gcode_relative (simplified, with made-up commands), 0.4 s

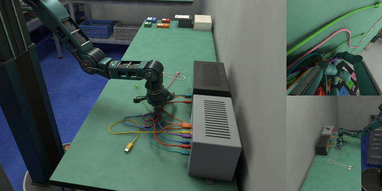R 591 4 866, 22 72 -66, 19 63 75, 24, tips 0 29 107, 13 7 151, -15 9 151. Base. Camera 660 -893 1488, -15 82 -56, 98 18 -1

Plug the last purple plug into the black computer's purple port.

G91 G1 X-9.0 Y0.6 Z5.6 A0.0 B-0.1 C-12.8 S9.6
